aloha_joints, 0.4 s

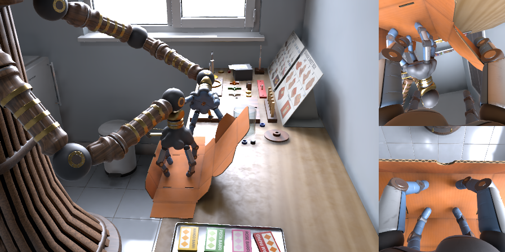R joints 26 36 -76 97 34 -102 10, 601 3 22, 3 0 -100, 69 72 2, 94, tips 0 -57 179, 58 1 179, 0 57 178, -57 0 178. L joints 57 64 -107 82 -31 53 19, 685 109 169, 3 -96 -27, 86 16 -49, 195, tips 0 110 179, 110 0 179, 0 -110 179, -110 0 179. Torso joints 381. Base. Camera 797 -1160 799, -11 88 -45, 99 11 -3
[1.003, 1.125, -1.861, 1.437, -0.538, 0.926, 0.336, 1.00, 0.000, 0.110, 0.179, 0.110, 0.000, 0.179, 0.000, -0.110, 0.179, -0.110, 0.000, 0.179, 0.459, 0.625, -1.324, 1.685, 0.595, -1.785, 0.169, 0.48, 0.000, -0.057, 0.179, 0.058, 0.001, 0.179, 0.000, 0.057, 0.178, -0.057, 0.000, 0.178, 0.381, 0.000, 0.000, 0.000]

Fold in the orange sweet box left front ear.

[1.114, 1.054, -1.866, 1.525, -0.639, 0.943, 0.084, 1.00, 0.000, 0.107, 0.180, 0.109, 0.000, 0.179, 0.000, -0.109, 0.179, -0.109, 0.000, 0.179, 0.457, 0.622, -1.326, 1.669, 0.598, -1.775, 0.162, 0.48, 0.000, -0.056, 0.179, 0.061, 0.000, 0.181, -0.001, 0.057, 0.179, -0.058, 0.001, 0.180, 0.381, 0.000, 0.000, 0.000]
